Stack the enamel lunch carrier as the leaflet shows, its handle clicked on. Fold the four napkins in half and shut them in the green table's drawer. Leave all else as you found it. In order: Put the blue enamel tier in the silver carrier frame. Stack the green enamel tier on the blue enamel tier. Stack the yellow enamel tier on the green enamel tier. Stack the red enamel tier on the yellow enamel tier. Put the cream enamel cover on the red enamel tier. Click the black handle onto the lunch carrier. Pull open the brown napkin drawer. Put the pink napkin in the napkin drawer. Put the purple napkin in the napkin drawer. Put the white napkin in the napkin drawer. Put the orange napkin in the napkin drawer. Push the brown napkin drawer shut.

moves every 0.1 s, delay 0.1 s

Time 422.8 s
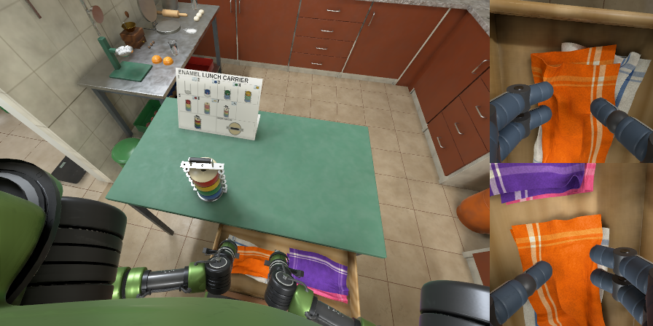C558 R525721266500600500477500403032t500475645i512524646m488524646e595645208 L483721276500600500522500597032t500525645i512476647m488476647e396643250

hold
hold
R500498500 L500498500
R500495500 L500495500
R500489501 L500489501
R500484501 L500484502
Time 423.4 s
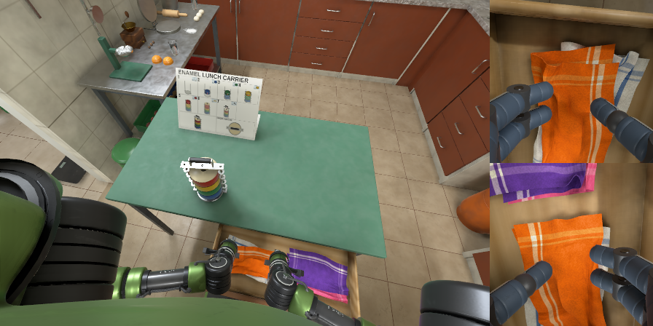C558 R525719266500600500477500403032t500475645i512524646m488524646e595645208 L483719276500600500522500597032t500525645i512476647m488476647e396643250

R501479502 L500478503
R501476503 L501475503
R501474503 L501474503
R501473503 L501474503
R501475503 L500475503
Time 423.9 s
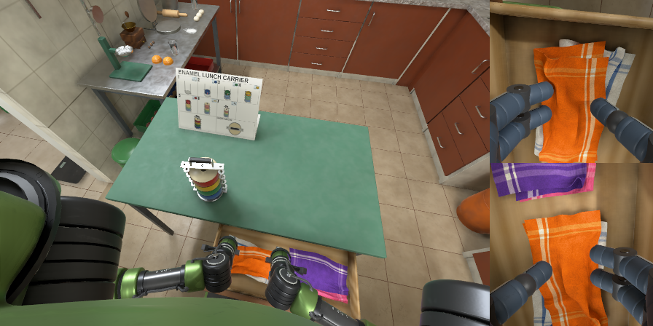C558 R526710267500600500477500403032t500475645i512524646m488524646e595644206 L483710277500600500522500597032t500525645i512476647m488476647e395642248

R501478503 L500478503
R500483503 L500483502
R500489502 L500489501
R500494501 L501494501
hold
